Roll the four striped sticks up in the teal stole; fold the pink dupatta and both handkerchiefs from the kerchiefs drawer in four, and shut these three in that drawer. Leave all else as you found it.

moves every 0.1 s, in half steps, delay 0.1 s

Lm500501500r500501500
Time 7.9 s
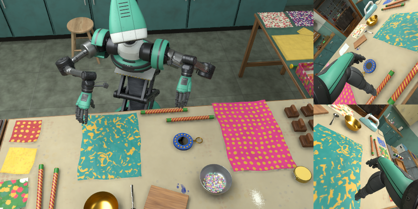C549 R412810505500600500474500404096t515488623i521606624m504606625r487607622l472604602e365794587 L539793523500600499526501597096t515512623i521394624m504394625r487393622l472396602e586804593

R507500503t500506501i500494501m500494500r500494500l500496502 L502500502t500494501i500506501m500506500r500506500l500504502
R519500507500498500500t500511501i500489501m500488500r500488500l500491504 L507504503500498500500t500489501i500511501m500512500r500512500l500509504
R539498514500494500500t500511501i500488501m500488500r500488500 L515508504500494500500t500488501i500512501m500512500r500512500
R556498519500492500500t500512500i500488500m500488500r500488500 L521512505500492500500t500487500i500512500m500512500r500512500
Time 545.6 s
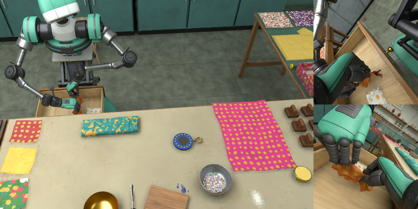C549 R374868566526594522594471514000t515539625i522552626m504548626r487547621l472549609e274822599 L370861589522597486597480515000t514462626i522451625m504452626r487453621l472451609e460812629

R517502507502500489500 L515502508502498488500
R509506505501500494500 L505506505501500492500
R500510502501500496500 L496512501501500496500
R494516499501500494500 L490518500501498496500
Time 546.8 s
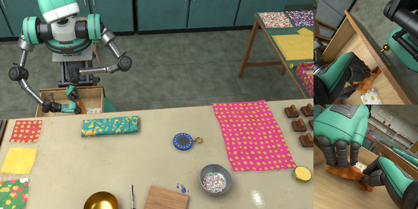C549 R373878567540589524590457511000t515539625i522552626m504548626r487547621l472549609e275830606 L367872590536593488593466516000t514462626i522450625m504452626r487453621l472451609e452818623

R477512498 L475518498498500502500
R475512496500500502500 L473518498
R473508496500500502500 L473516496501500504500
R473508498499500504500 L471516496
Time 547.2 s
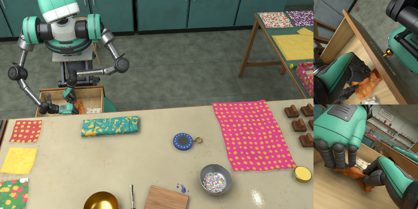C549 R368880566538589524590458512000t515539625i522552626m504548626r487547621l472549609e273830607 L361876590535593488593467516000t514462626i522450625m504452626r487453621l472451609e447821621

R475508498499498506500 L471514498499502504500
R475506496499498508500 L471512498499502504500
R475504496497498509500 L471512496499500506500
R473502498497498509500 L471512496499500508500
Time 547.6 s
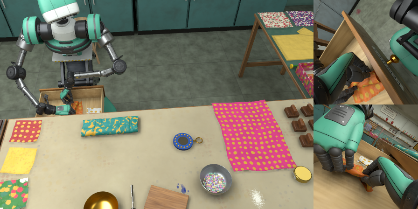C549 R362882565534591524592462513000t515539625i522552626m504548626r487547621l472549609e271829607 L355879589532594488594470515000t514462626i522450625m504452626r487453621l472451609e443823620

R473502498499498508500e481486497 L471510496499502508500
R475502498499500508500 L471506496497502509500
R477500496497500507500 L473506498497502509500
R481500497497498507500 L480504499499502508500
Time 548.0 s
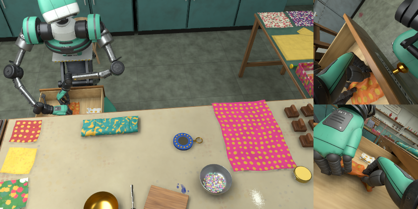C549 R356883565529593523594468514000t515539625i522552626m504548626r487547621l472549609e267826607 L348882588526595487596475515000t514462626i522450625m504452626r487453621l472451609e439826620

R488500498 L488502498499500506500
R494500499 L494500499
R498500500500500502500
hold
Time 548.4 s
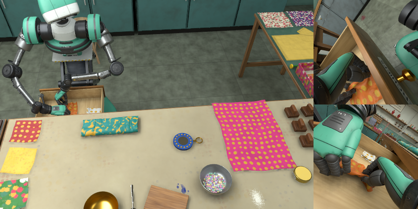C549 R353883565526594522594471515000t515539625i522552626m504548626r487547621l472549609e266825607 L345882588522596486597480515000t514462626i522450625m504452626r487453621l472451609e438827620

hold
R498498500i498492497 L498498500
R498498498t500508497i498497499m500501499r500505501l499504501 L496498501502500500500t501491497i499502499m500499499r500496501l499496501
R496498499498502502500t500497499i499509501m500511500r499514501l499512501 L496498501502500502500t501501498i499492501m499490499r500489501l499489501
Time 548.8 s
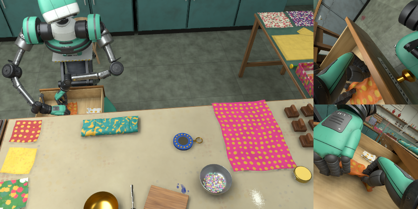C549 R353883565525594522595471515000t515539625i522552626m504548626r487547621l472549609e265825607 L345882588522596486597480515000t514462626i522450625m504451626r487453621l472451609e438827620

R493498497496502503500t500490499i499512499m500515499r500516500l500518501 L494500501503502504500t501509499i499486500m500485499r500485501l500482501
R489498498497502505500t500487500i500514500m500515500r501510499l501514500 L492500501503502504500t501512499m500485500r501490499l501489499
R486498498497500505500t500491500m500508500r501507500l501506499 L490498500501500506500t500509500i500491499m500492500r500491500l501495499
R481498497497500507500i500504499r500504500l501502499 L492498499499500506500i500496500r500495500l501497499
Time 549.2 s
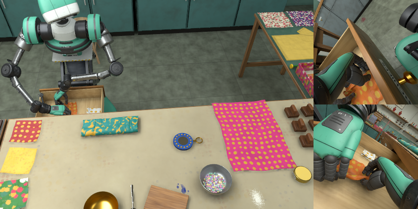C549 R351883564523595520596474515020t515530624i521564626m504564625r488563621l472566610e264824607 L343882588520597488597482513019t515470624i521437626m504436625r488438621l472435610e437827620

R481498497497498509500 L492498499499500506500
R482498499497498509500i500499499 L492498499499502506500
R480498499499498508500l500501500 L489498498499502506500l500499500
R477500498499498508500 L488498498499500506500
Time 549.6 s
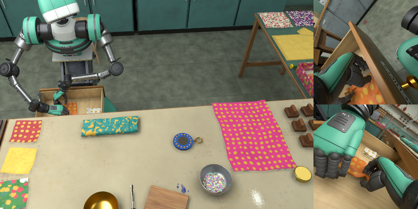C549 R347883563517597518597480516023t515528624i521566625m504566625r488566622l472567609e262823607 L341882588515598487598487513023t515472624i521435626m504435625r488434622l473433609e437828621

R479500497499498508500 L486498498499500508500
R480498499499500508500 L484500499499502508500
R479498497497500509500 L484500499499502506500
R479498497 L484498499499500504500
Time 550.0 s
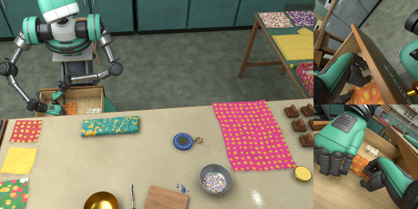C549 R342883563511598518598486517023t515528624i521565625m504566625r488566622l472568609e260821607 L337882587510599486599492512023t515472624i521435626m504435625r488434622l473432609e437828621

R484498499499498504500 L488498498499500504500
R486498498499498506500 L490500500
R488498498 L492500499
R492500499500500502500 L492500499500500502500
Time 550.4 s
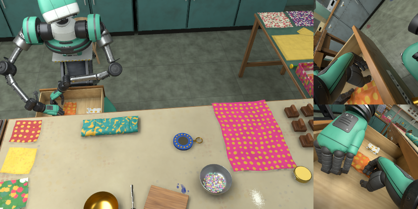C549 R338882562506598517598490518023t515528624i521565625m504566625r488566622l472568609e258819607 L335882587507599486599494512023t515472624i521435626m504435625r488434622l473432609e435829621

R494500501
hold
hold
hold
R499490494498500500500 L502490502t500505500i500494500m500494500r500494500l500494500
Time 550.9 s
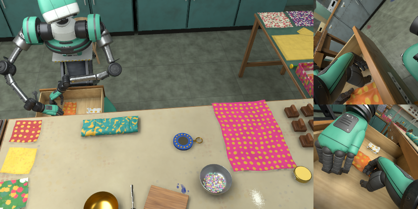C549 R337882562506598517598491518023t515528624i521565625m504566625r488566622l472568609e258819607 L334882587507599486599495512023t515472624i521435626m504435625r488434622l473432609e434829621

R498476488496502503500 L504480501500500502500t500509500i500490500m500490500r500490500l500490500
R494458485494506503500e485476494 L510470500501498506500
R489446483494508503500 L516464501503494508500t500505500
R487436484492508503500 L522466499503484506500
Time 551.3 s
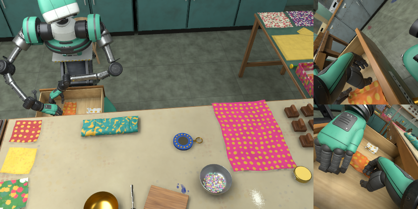C549 R336878560505599514598493516023t515528624i521565625m504566625r488566622l472568609e256817606 L335878587505599486599497512039t515480624i521426626m504426625r487425622l472424609e436828621

R486434486493508505500 L524476498505476503500
R482432487493510505500 L522484497505472503500
R478432489493512505500 L519490495502470502500
R474434492495514505500 L517494493502470502500
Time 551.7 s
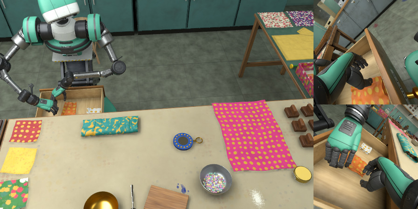C549 R333863557503600508599496510023t515528624i521565625m504566625r488566622l472568609e251810607 L340872587503599490596500528042t515482624i521425626m504425625r487424622l472423609e441828624

R469436495495516505500 L515496492502470502500
R463438498494518503500 L515500490504470501500e502506510
R458444505496522503500 L512500488502470502500
R453448508496524501500 L512500488502470502500
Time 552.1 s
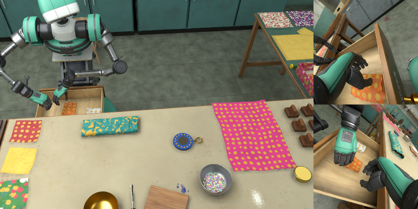C549 R326849555500600503600500498023t515528624i521565625m504566625r488566622l472568609e244804610 L343872585503600493587501549042t515482624i521425626m504425625r487424622l472423609e442830628

R449452508496526501500 L510500488502470502500
R447456510498526500500 L510498486502470502500
R445460511498528500500 L510498484502470502500
R443464511498528500500 L510500484502470502500
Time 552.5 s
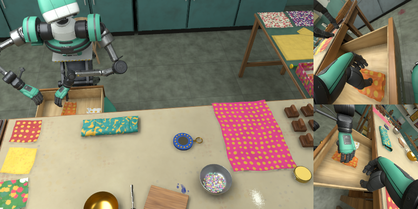C549 R315839557500600501598500479023t515528624i521565625m504566625r488566622l472568609e234795620 L346872582503600496574501567042t515482624i521425626m504425625r487424622l472423609e441832630

R443468511500528500500 L510500486502470500500
R443472511500528500500 L508500487502470500500
R441476511500528500500 L508500487500470502500
R441478509500528500500 L506500489500470502500
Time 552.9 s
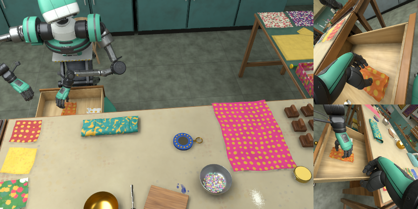C549 R303832560500600499591500459023t515528624i521565625m504566625r488566622l472568609e227784632 L347872579503600498557500582042t515482624i521425626m504425625r487424622l472423609e439835632

R441480511502528500500 L506502489500470502500
R441484511502528500500 L506504489500470500500e484510501
R441486511500528500500e499456555 L506506489500470500500
R443488509500526500500 L506508489500470502500
